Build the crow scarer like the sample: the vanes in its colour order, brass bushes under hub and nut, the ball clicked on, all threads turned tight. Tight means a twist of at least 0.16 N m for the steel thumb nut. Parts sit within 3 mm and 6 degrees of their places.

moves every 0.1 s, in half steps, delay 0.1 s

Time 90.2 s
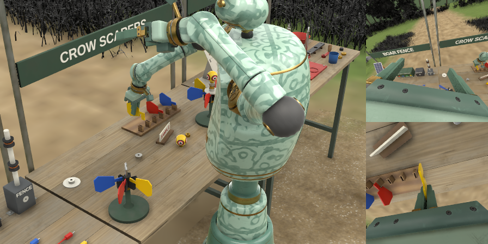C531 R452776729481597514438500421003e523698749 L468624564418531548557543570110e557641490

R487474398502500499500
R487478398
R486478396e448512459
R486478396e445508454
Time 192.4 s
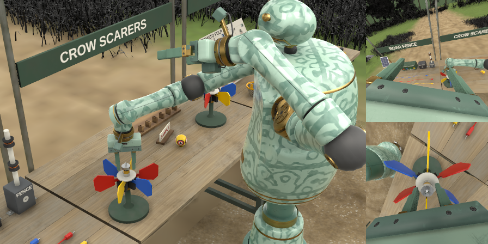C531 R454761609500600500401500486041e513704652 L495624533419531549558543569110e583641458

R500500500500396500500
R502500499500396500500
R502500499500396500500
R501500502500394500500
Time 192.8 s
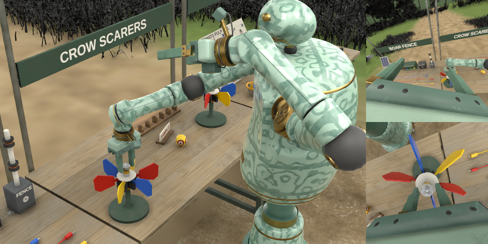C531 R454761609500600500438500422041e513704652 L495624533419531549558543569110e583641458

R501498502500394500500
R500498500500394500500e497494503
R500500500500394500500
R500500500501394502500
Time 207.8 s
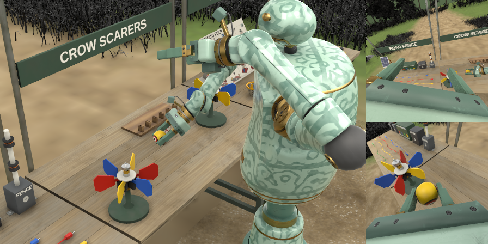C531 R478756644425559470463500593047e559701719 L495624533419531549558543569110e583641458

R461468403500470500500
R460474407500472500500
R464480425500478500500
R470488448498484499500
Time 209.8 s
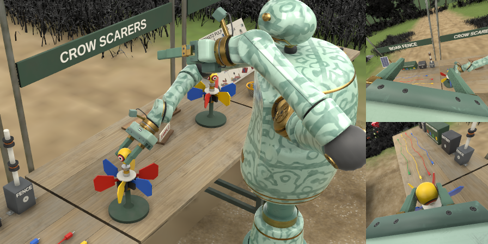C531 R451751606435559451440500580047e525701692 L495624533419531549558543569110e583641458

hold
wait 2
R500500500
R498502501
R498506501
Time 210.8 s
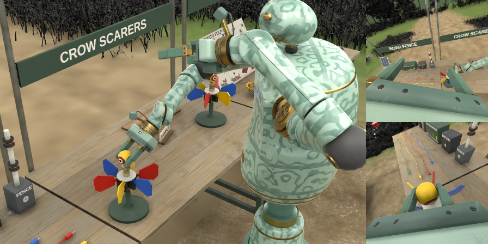C531 R451752606435558451440500580047e525702692 L496624533419531549558543569110e583641458

R495522497
R495524497
hold
hold
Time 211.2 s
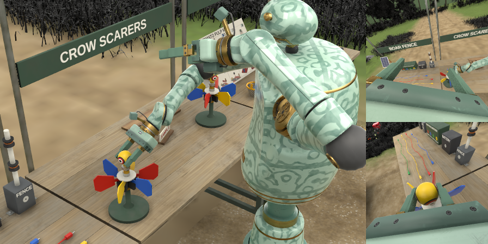C531 R450752606435557451440500580047e525703691 L496624533419531549558543569110e583641458

R498516499
R500510500
R501502502
R502498501
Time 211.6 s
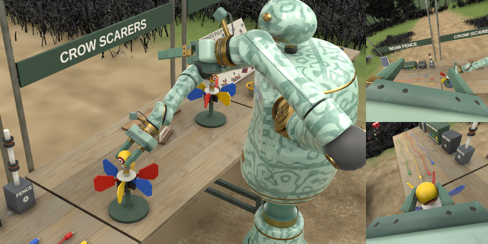C531 R450752606435558451440500580047e525702692 L496624533419531549558543569110e583641458

R502496501
hold
hold
hold
R501490502
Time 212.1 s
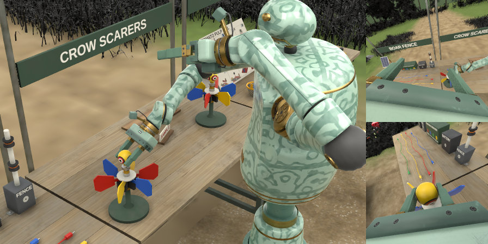C531 R451752606435559451440500580047e525702692 L495624533419531549558543569110e583641458

R502484501
R500496500
R499514498
R499518498
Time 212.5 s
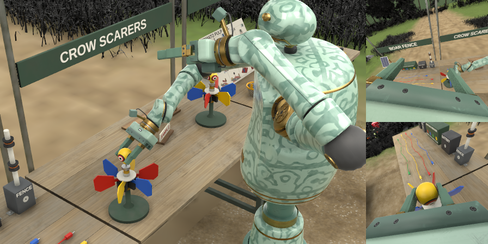C531 R451750607435559451440500580047e524701692 L495624533419531549558543569110e583641458

R498514499
R498512499
R497518497
R495522497
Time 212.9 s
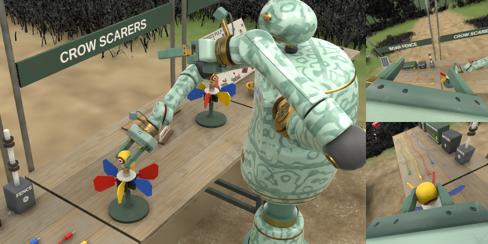C531 R450752606435558451440500580047e525702691 L496624533419531549558543569110e583641458

R495526497
hold
R495526497
hold
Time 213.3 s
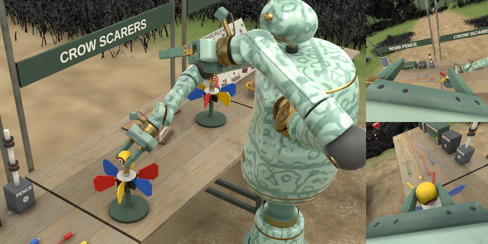C531 R451753606434557451440500580047e525703691 L496624533419531549558543569110e583641458

hold
R495518497
R498512499
R500504500
R501498502
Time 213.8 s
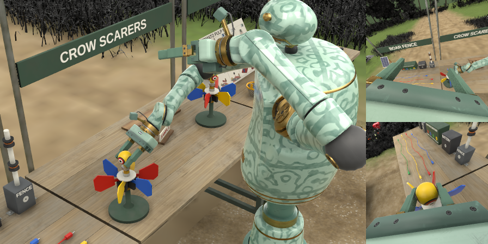C531 R451753606435558451440500580047e525703692 L496624533419531549558543569110e583641458

R502496501
hold
hold
R500496500500500500526
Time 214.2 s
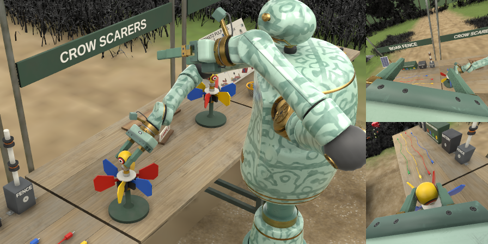C531 R451753606435558451440500580047e525702692 L495624533419531549558543569110e583641458

hold
hold
hold
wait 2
R516488512
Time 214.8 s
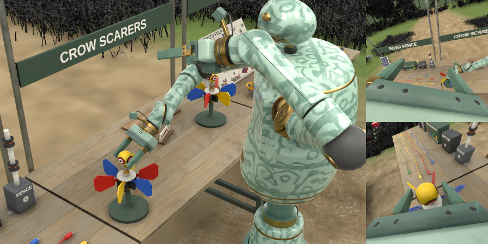C531 R451752606435558451440500580073e525702692 L495624533419531549558543569110e583641458

R531474522
R540464530
R545460533
R545456533
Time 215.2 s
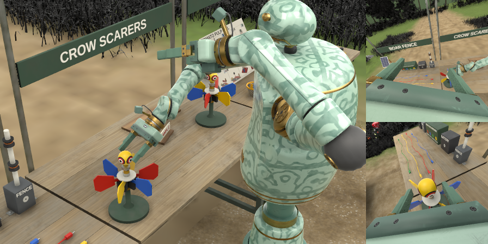C531 R457746612435558451440500580073e530698701 L495624533419531549558543569110e583641458

R543452531
R537458527
R528468519
R514482511
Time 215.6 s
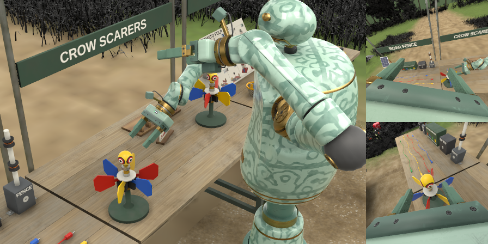C531 R465738617435558451440500580073e534693708 L495624533419531549558543569110e583641458

R503494503
hold
hold
hold
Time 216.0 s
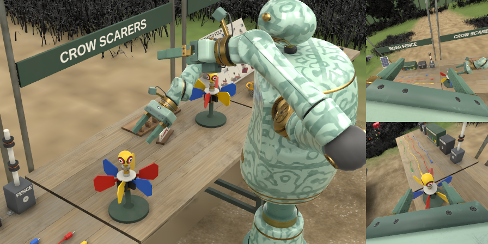C531 R467735619435558451440500580073e535692709 L495624533419531549558543569110e583641458

hold
hold
hold
hold
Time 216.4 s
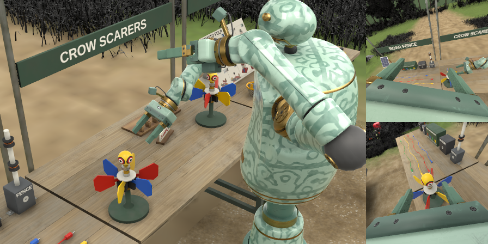C531 R467735619435558451440500580073e535692709 L495624533419531549558543569110e583641458

hold
hold
hold
hold
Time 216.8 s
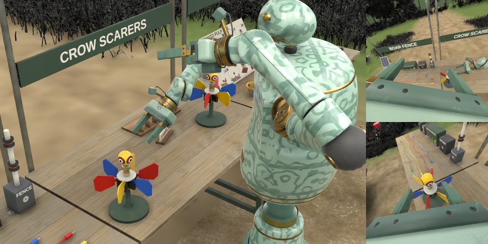C531 R467735619435558451440500580073e535692709 L495624533419531549558543569110e583641458

done
